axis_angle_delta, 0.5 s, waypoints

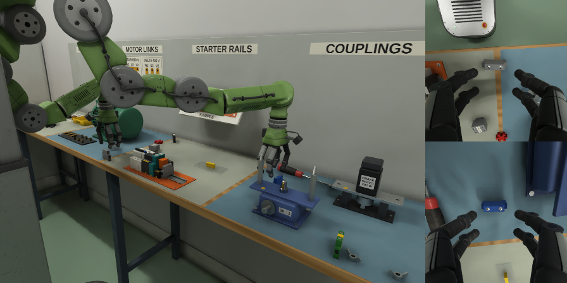R 551 -467 71, -1 1 -100, -99 10 1, 63, tips 19 -40 147, 18 39 147, -18 39 147, -18 -39 147. L 348 208 75, 0 1 -100, 8 100 1, 61, tips 19 38 147, 18 -39 147, -18 -39 147, -18 38 147. Base. Camera -258 -831 439, 75 59 -30, 62 -79 1

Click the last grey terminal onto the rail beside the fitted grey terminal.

right position: 0.3 -0.6 -0.3; rotation: -0.74 -0.67 -0.02 0.8; gripper: 6.3; thumb: 0.0 0.0 0.0; index: 0.0 0.0 0.0; middle: 0.0 0.0 0.0; ring: 0.0 0.0 0.0
left position: -0.3 -0.4 -0.5; rotation: -0.91 0.11 0.40 0.3; gripper: 6.1; thumb: 0.0 0.0 0.0; index: 0.0 -0.1 0.0; middle: 0.0 0.0 0.0; ring: 0.0 0.0 0.0
base: 0.0 0.0 0.0
